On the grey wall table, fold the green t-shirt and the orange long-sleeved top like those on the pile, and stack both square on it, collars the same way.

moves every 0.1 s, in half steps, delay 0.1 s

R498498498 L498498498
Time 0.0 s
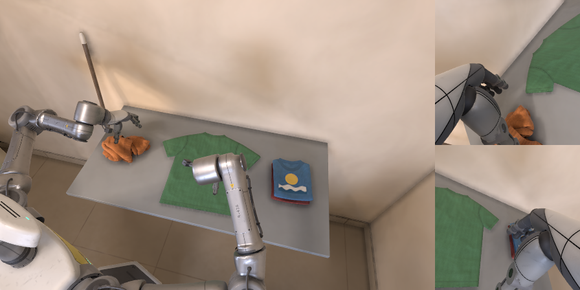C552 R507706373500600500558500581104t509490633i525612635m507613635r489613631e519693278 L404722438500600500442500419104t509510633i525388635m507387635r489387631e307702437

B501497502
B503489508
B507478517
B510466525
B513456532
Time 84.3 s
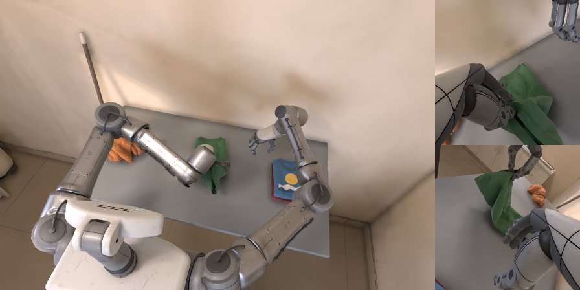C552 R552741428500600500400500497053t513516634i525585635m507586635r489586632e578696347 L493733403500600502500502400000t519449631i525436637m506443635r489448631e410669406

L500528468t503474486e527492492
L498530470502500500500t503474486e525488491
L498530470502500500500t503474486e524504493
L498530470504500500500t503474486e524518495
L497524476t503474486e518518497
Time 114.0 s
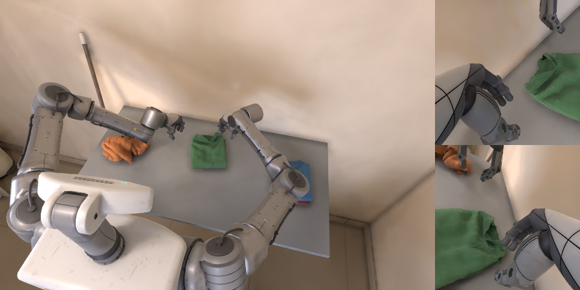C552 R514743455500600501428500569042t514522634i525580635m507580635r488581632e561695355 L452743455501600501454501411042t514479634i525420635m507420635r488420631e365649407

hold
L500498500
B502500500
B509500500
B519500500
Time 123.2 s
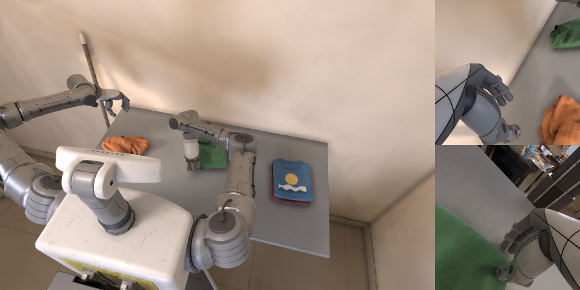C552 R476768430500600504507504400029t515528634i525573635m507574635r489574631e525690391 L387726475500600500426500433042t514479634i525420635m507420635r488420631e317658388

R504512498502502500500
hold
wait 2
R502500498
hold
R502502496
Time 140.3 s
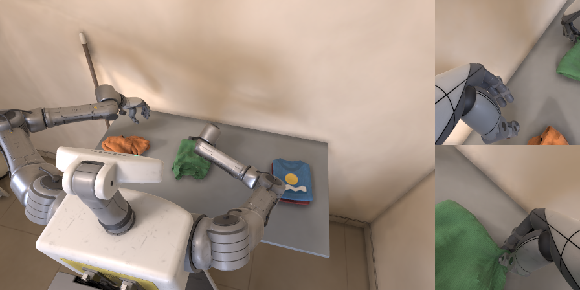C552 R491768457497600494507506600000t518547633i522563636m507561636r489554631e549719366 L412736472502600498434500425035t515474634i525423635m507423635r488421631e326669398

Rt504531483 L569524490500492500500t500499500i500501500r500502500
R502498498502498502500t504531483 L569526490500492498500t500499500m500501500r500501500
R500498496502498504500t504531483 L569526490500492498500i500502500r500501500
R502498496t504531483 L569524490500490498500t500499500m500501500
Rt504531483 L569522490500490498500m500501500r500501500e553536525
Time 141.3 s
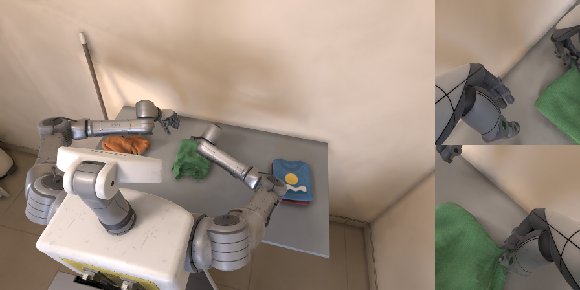C552 R491768457493600495505506600000t518547633i522563636m507561636r489554631e550719365 L448752469504600496447499415032t515474634i525426636m507426635r488425631e350691410

R502498498502498504500t504531483 L558550495496488500500t500498500m500501500r500501500
R502498496502498506500t504531483 L558550495496488500500
Rt504531483 L554544495496490500500
Rt504531483 L532526496
Rt504531483 L510508497500498500500
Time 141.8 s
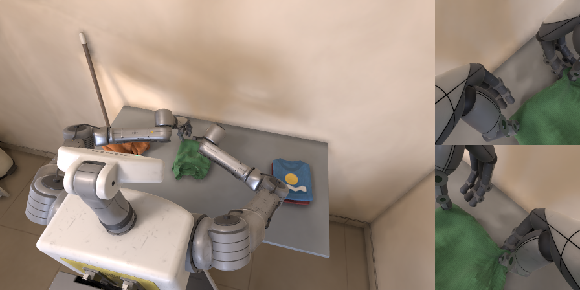C552 R492768457490599495504505600000t518547633i522563636m507561636r489554631e551720363 L463764468505600491455494411028t515472634i525427636m507427635r489426631e367702412

Rt504531483
Rt504531483
Rt504531483
Rt504531483
Rt504531483
Rt504531483
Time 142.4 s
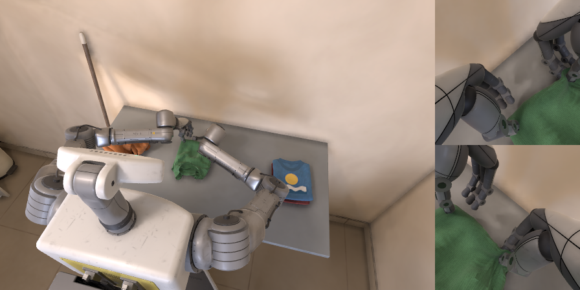C552 R492768457490599495504506600000t518547633i522563636m507561636r489554631e551720363 L463765468505600492455495411028t515471634i525427636m507427635r489426631e368703412

Rt504531483
R500498498t504531483
Rt504531483 L500504498
Rt504531483 L500510498500498500500
Rt504531483 L498512498
Rt504531483 L498512498502498500500
Rt504531483 L500512500502498502500e510502501
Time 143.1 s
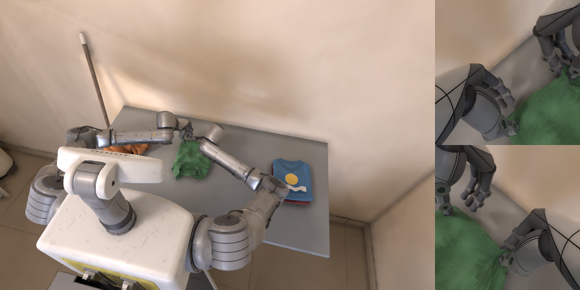C552 R492768457490599495504506600000t518547633i522563636m507561636r489554631e551720363 L463767468505600492457495410028t515471634i525427636m507427635r489426631e369705411

Rt504531483 L500514498500496502500
Rt504531483 L500512500
Rt504531483 L498512498502498500500
Rt504531483 L498506498
Rt504531483
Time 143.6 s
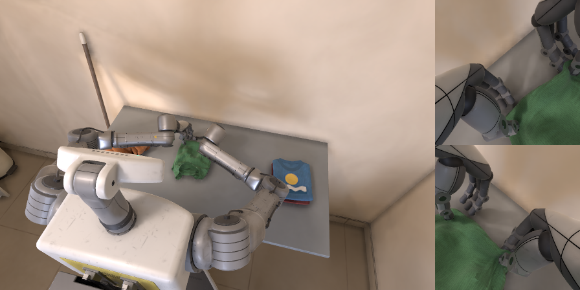C552 R492768457490599495504505600000t518547633i522563636m507561636r489554631e551720363 L462771469504600493459495409028t515471634i525427636m507427635r489426631e370706411

Rt504531483
Rt504531483
Rt504531483
Rt504531483 L500502498
Rt504531483 Lt500500499
Rt504531483
Rt504531483 L498502498
Rt504531483 L498504498
Rt504531483
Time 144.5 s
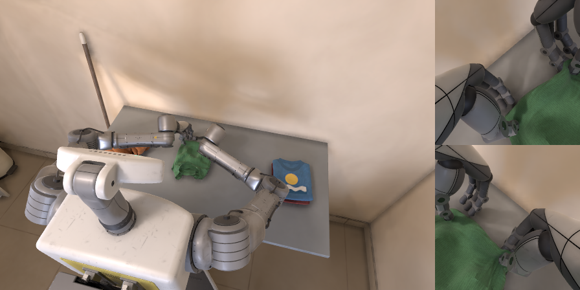C552 R492768457490599495504505600000t518547633i522563636m507561636r489554631e551720363 L463771469504600493459495409028t515472634i525427636m507427635r489426631e370706410

Rt504531483 Lt500500501
Rt504531483 L500504498
Rt504531483
Rt504531483
Rt504531483
Rt504531483
Rt504531483
Rt504531483
Rt504531483
Rt504531483 L498504496500500500500t500499500i500502500r500503500
Rt504531483 L498506494t500494499i500504499m500501500r500506500
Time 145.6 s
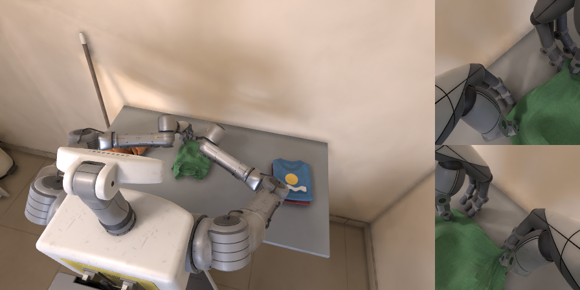C552 R492768457490599495504505600000t518547633i522563636m507561636r489554631e551720364 L463771468504600492459495409028t515471634i525427636m507427635r489427631e370706410

Rt504531483 L498506494t500499500i500502500r500501500
Rt504531483 L498506494t500498500i500502500r500502500
Rt504531483 L498506494t501490498i499506499m500502500r500503500
Rt504531483 L498506492t500501500i500502500m500501500r500501500
Rt504531483 L498506492t500498500i500502500m500504500r500502500
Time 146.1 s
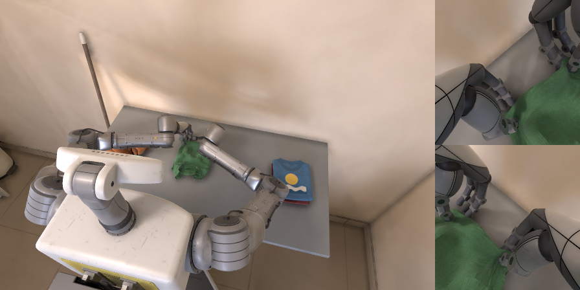C552 R492768457490599495504505600000t518547633i522563636m507561636r489554631e551720364 L462771468504600492459495409020t516466633i524433635m506429635r489432631e370706410

Rt504531483 L498504494t500495499i500503499m500502499r500503500
Rt504531483 L498504492t501481494i499512496m500505498
Rt504531483 L498506492t503469488i498519493m500508497r500504500
Rt504531483 L498506492t503471487i498517493m500508497
Rt504531483 L498504494t502478489i498515494m500507498r500502500
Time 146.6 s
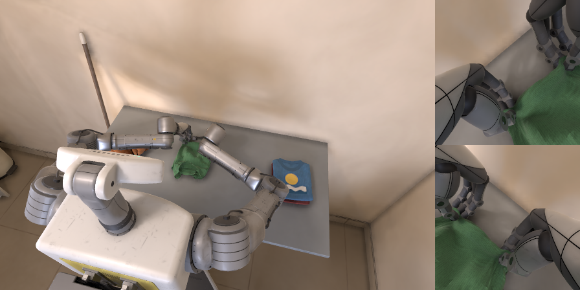C552 R492768457490599495504505600000t518547633i522563636m507561636r489554631e551720364 L462772467504600492459495409001t518453630i525438634m507435633r489436631e369707410

Rt504531483 L498502494t501479489i497517493m499506498r500502500
Rt504531483 L498502492t501480490r500502500
Rt504531483 L496504492t502479490i498518493m500507498r500503500
Rt504531483 L496504492t502479490i498519493
Rt504531483 Lt502479489r500502500
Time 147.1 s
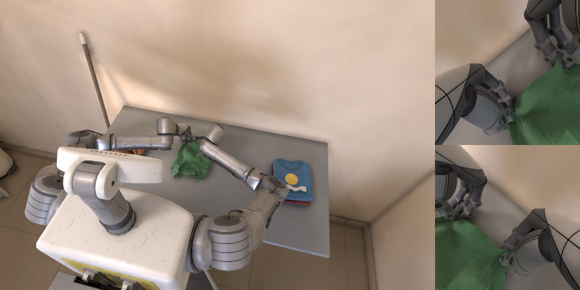C552 R492768457490599495504505600000t518547633i522563636m507561636r489554631e551720363 L462772465504600493459495409000t519451630i525437635m507437633r489439631e368708409

Rt504531483 L498504492t502478489i497520492m499508498r500502500
Rt504531483 L498504492t502477489i498521492
Rt504531483 L498504492t502477488
Rt504531483 L498504492t502477488m500509496r500502500
Rt504531483 L498506494t502476488i494520491
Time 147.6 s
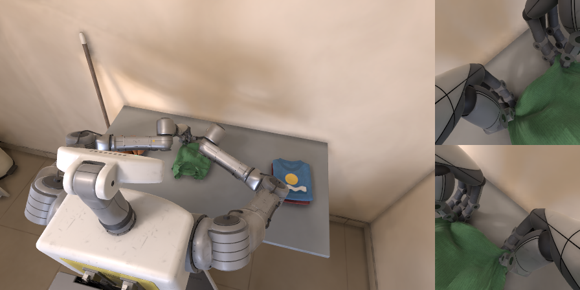C552 R492768457490599495504505600000t518547633i522563636m507561636r489554631e551720363 L461772465504600493459495409000t519451630i528439635m506437634r489441631e368708409

Rt504531483 Lt502476488r500502500
Rt504531483 Lt502476488
Rt504531483 L498506496t502476488i495521491m500510496
Rt504531483 Lt502476487
Rt504531483 L498508496t502476487i495522490r500501500
Rt504531483 Lt502475487
Rt504531483 Lt502475487m499510496
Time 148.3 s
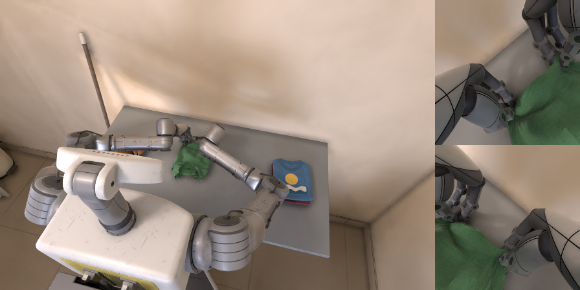C552 R492768457490599495504505600000t518547633i522563636m507561636r489554631e551720364 L461772464504600493459495409000t519451631i530440635m507438635r489444631e367708409

Rt504531483 Lt502475487i490518492m499511495r500501500
Rt504531483 Lt502475487
Rt504531483 Lt502475487
Rt504531483 L498506496t503475487
R500496498t504531483 L498496496t503475487r500501500
R500492498t504531483 L496484496498500500500t503475487
R502490500500500498500t504531483 L496476496498498498500t503474487
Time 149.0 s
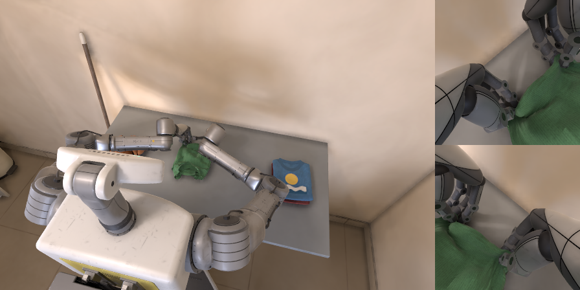C552 R492768457490599495504506600000t518547633i522563636m507561636r489554631e551720364 L461771464504600492459495409000t519451631i532442635m506438635r489445632e367708409

R502486498t504531483 L498468496t503474487
R500480496t504531483 L498466496t503474487i489518492m500511496
R498472494t504531483 L498466494t503474486i489519492r500501500
R500468492t504531483 L498466492t503475486i491521491
R500468492t504531483e510482509 L498468494t503474485i496527488
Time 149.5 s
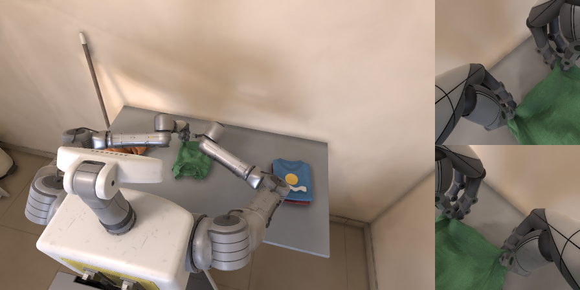C552 R492763457490599495504505600000t518547633i522563636m507561636r489554631e552718364 L461764463505600492459495409000t519450632i523436637m507439635r489446632e365705410

R498468492t504531483 L498468494t503474486m499511495
R498468494t504531483 L498468494t503474486
R498466494t504531483 L498466492t503474486r500501500
R500466494t504531483 L498466492t503473485
R498468492t504531483 L500466492t503473485e499478510
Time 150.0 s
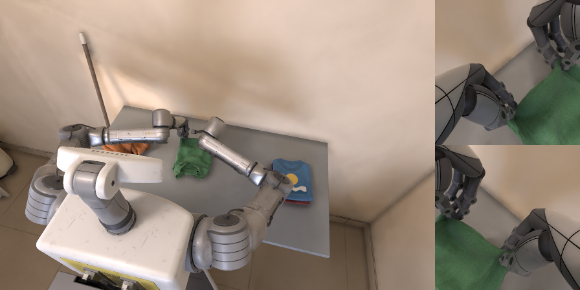C552 R491755455490599495504505600000t518547633i522563636m507561636r489554631e554715366 L460756462505600492459495409000t519450632i526438637m505441635r489447632e363701411

R498470492t504531483 L500470494t503473485
R500478494t504531483 L500480496t503473485
Rt504531483 Lt503473485
Rt504531483 Lt503473485
Rt504531483 Lt503473485
Rt504531483 Lt503473485
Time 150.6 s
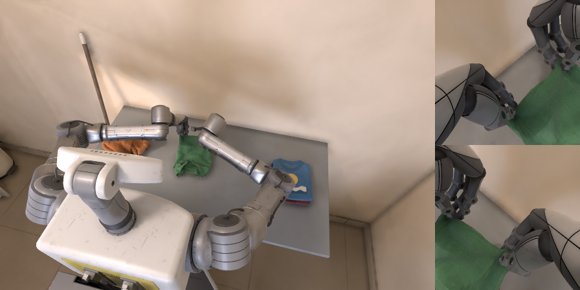C552 R491750454490599495504505600000t518547633i522563636m507561636r489554631e555713366 L460751462505600492459495409000t519450632i526438637m505441635r489447632e362697412

Rt504531483 Lt503473485
Rt504531483 L498498496t503473485
Rt504531483 Lt503473485
Rt504531483 L498498498t503473485
Rt504531483 Lt503473485
Rt504531483 Lt503473485
Rt504531483 Lt503473485
Rt504531483 Lt503473485
Rt504531483 Lt503473485
Rt504531483 Lt503473485
Rt504531483 Lt503473485
Rt504531483 Lt503473485
Rt504531483 Lt503473485
Rt504531483 Lt503473485
Rt504531483 Lt503473485
Rt504531483 Lt503473485
Rt504531483 Lt503473485
Rt504531483 Lt503473485
Rt504531483 Lt503473485
Rt504531483 Lt503473485
Rt504531483 Lt503473485
Rt504531483 Lt503473485
Rt504531483 Lt503473485
Rt504531483 Lt503473485
Rt504531483 Lt503473485
Rt504531483 Lt503473485
Rt504531483 Lt503473485
Rt504531483 Lt503473485
Rt504531483 Lt503473485
Rt504531483 Lt503473485
Rt504531483 Lt503473485
Rt504531483 Lt503473485
Rt504531483 Lt503473485
Rt504531483 Lt503473485
Rt504531483 Lt503473485
Rt504531483 Lt503473485
Rt504531483 Lt503473485
Rt504531483 Lt503473485
Rt504531483 Lt503473485
Rt504531483 Lt503473485
Rt504531483 Lt503473485
Rt504531483 Lt503473485
Rt504531483 Lt503473485
Rt504531483 Lt503473485
Rt504531483 Lt503473485
Rt504531483 Lt503473485
Rt504531483 Lt503473485
Rt504531483 Lt503473485
Rt504531483 Lt503473485
Rt504531483 Lt503473485
Rt504531483 Lt503473485
Rt504531483 Lt503473485
Rt504531483 Lt503473485
Rt504531483 Lt503473485
Rt504531483 Lt503473485
Rt504531483 Lt503473485
R498486492t504531483 L498486492t503473485
R497472486t504531483 L497470486t503473485
